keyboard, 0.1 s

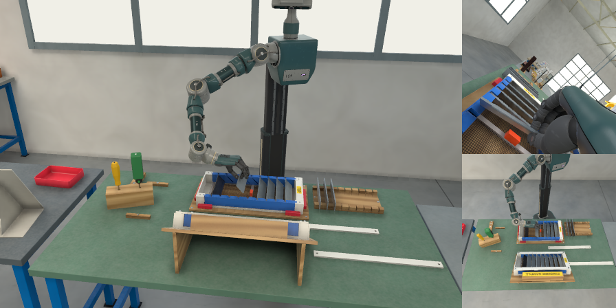R 55 823 1490, 52 84 -15, 85 -53 -4, 0, tips 15 31 126, 21 42 117, 5 43 114, -13 68 121, -28 70 109. Base. Camera 926, 0 43 90, 100 0 0

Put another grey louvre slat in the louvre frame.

> d2 f2 i1
